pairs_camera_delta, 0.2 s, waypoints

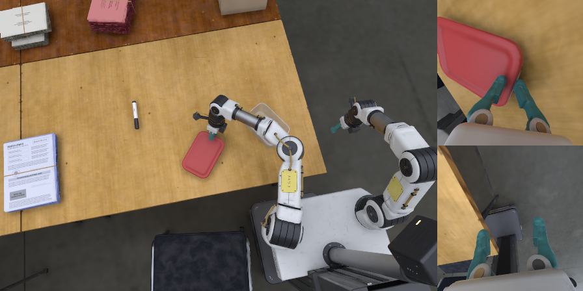R 519 -73 1242, 2 28 96, 98 -18 4, 72. L -25 -44 1298, -16 56 81, 45 -69 57, 13. Camera 1264, -2 -28 -96

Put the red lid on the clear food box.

R: position x=+0 y=+0 z=+0 | L: position x=+0 y=-1 z=-4 rotation rx=+0.1 ry=+0.0 rz=+0.0 grip=-5
